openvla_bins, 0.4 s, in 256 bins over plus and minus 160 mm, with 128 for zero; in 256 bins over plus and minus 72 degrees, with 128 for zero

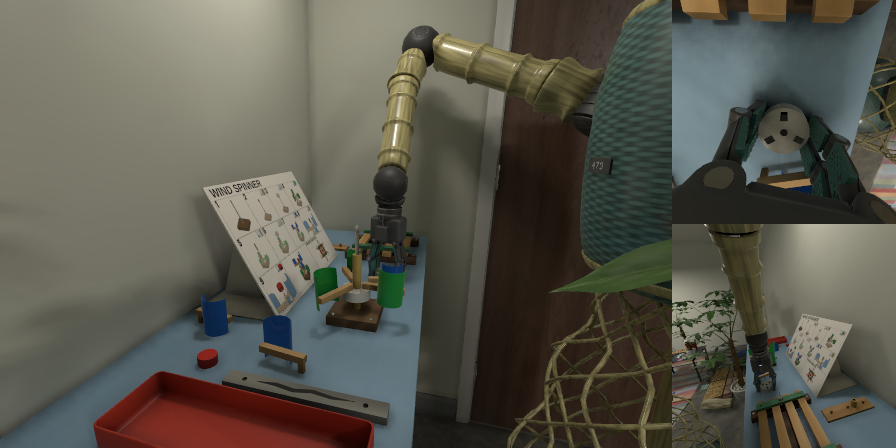R 133 124 866, -1 97 22, 85 13 -51, 56. Base. Camera 344, 0 -97 -23

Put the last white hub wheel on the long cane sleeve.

125 108 122 128 126 128 102 128 128 128
